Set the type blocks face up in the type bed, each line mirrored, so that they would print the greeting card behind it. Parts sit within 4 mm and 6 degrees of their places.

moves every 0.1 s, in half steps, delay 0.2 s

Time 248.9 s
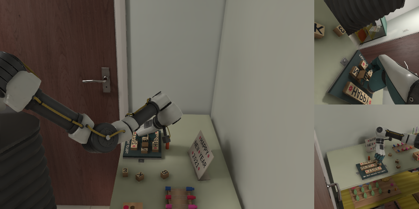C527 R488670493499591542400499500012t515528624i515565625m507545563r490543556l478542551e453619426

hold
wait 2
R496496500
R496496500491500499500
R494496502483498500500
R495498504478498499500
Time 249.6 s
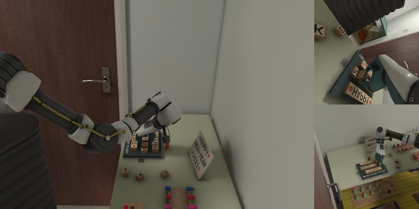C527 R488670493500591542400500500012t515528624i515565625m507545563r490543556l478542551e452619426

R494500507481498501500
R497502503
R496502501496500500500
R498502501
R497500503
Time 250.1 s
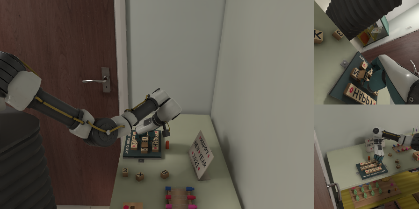C527 R487671494499595530400499499012t515528624i515565625m507545563r490543556l478542551e451618434

R496502501508500499500
R497504497515500499500
R497508493521500499500
R499506492522500501500
R497508493
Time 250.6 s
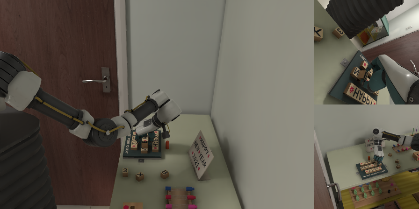C527 R487672494499594535400500499012t515528624i515565625m507545563r490543556l478542551e451619430

R497508497506500500500
R496508501
R496506501
R497506499
R499504498
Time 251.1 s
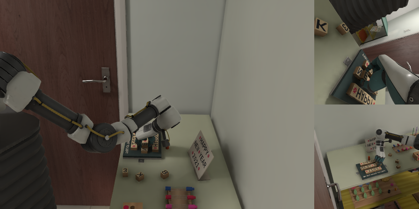C527 R487675493499590543400500499012t515528624i515565625m507545563r490543556l478542551e451620428

R497506499
R497506499
R497506499
R497500499
hold
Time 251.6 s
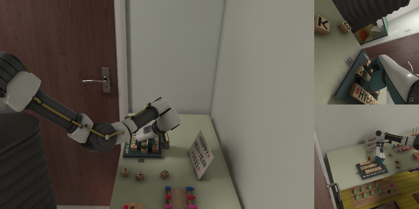C527 R487677493499590543400500499012t515528624i515565625m507545563r490543556l478542551e451620429

hold
hold
Rt500507499i501493499
Rt501500500i500499500
Rt500498500i500502500
Rt500497500i500504500
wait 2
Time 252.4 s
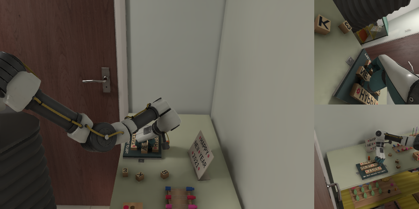C527 R487677493499590543400500499015t515526624i515567625m507545563r490543556l478542551e451620429

hold
Rt501498500i500502500
R497494499
R497486499
R497468499
R498448501m500499504r500499502l500499501
R496426500i500501500m500498507r500498506l501497503
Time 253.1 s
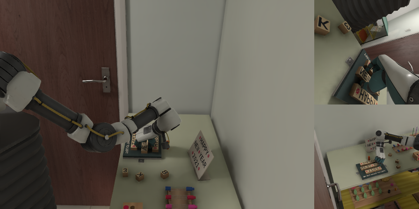C527 R487675493499591542400500499019t515523624i515570625m507545563r490543556l478542551e451620428

R491408499m500498508r500498504l500498503
R478398499m500500506r500497504l501498505
R461400499m500501505r500498504
R444422499501500502500m500500502l501499504
R435456498m500500502l500500502
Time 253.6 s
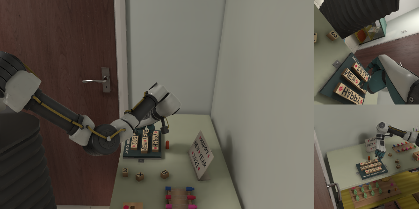C527 R484655493500591542400501499019t515523624i515571625m507543572r490540562l479539556e455618420

R441484501r500500502l500500502
R456496502
R475498501
Rr500501501
hold
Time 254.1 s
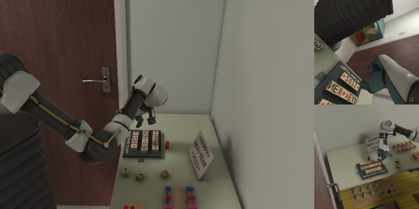C527 R472650493499591542400500499019t515523624i515571625m507543574r490539565l479539559e454620413

hold
hold
hold
hold
hold
